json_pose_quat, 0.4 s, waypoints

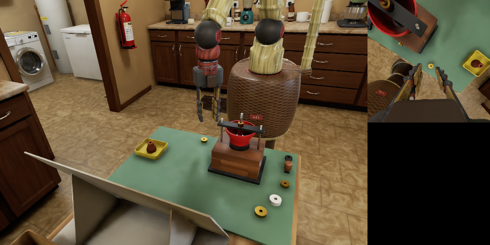R 548 -142 982, 0 1 -100, 56 -83 -1, 39. Camera 1267 78 1399, -79 -35 -51, -38 93 -5
{"arm": {"position": [0.548, -0.142, 0.982], "rotation": [0.003, -0.956, -0.292, 0.000], "gripper": 0.039}}

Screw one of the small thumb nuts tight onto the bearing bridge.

{"arm": {"position": [0.534, -0.163, 0.902], "rotation": [0.001, -0.994, -0.111, 0.002]}}
